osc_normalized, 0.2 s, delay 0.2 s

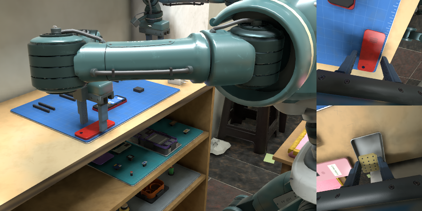R 623 -307 70, 0 -10 -100, 100 -4 0, 40. L 459 203 28, -1 0 -100, -100 1 1, 58. Base. Camera -154 793 458, 52 -75 -41, -82 -57 1

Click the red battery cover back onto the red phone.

[0.000, 0.000, 0.000, 0.000, 0.000, 0.000, 0.31, -0.001, -0.003, -0.008, 0.000, 0.001, -0.014, 0.67, 0.000, 0.000, 0.000]
